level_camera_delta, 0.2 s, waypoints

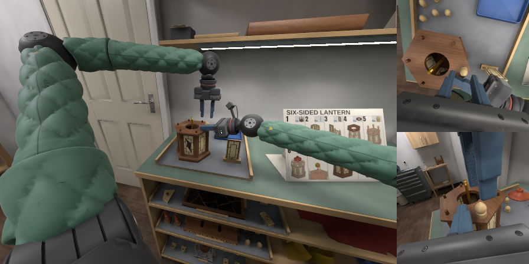R 21 243 553, -87 23 44, 45 0 89, 0. L 39 192 586, -1 100 1, 96 1 -29, 33. Base. Camera 419, 0 43 90, 100 0 0

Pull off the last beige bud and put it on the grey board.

R499510501498500497500 L501510495499494500500 B500500500
